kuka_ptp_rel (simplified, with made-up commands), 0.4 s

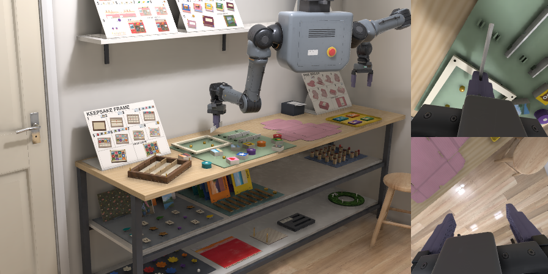R joints -36 106 15 102 -66 9 111, 388 -533 304, 0 0 -100, 0 -100 0, 94. L joints 7 2 7 88 12 -95 -58, 470 319 93, 0 0 -100, -62 -78 0, 3. Torso joints 669. Base. Camera -2386 1228 908, 92 -27 -28, -28 -96 1

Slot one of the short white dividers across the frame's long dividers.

R: PTP_REL {A1 -0.09, A2 0.00, A3 -0.01, A4 -0.01, A5 0.08, A6 -0.03, A7 0.00}
L: PTP_REL {A1 -9.08, A2 0.66, A3 9.55, A4 9.12, A5 12.50, A6 -1.42, A7 -2.77}
L: GRIP(0.0)
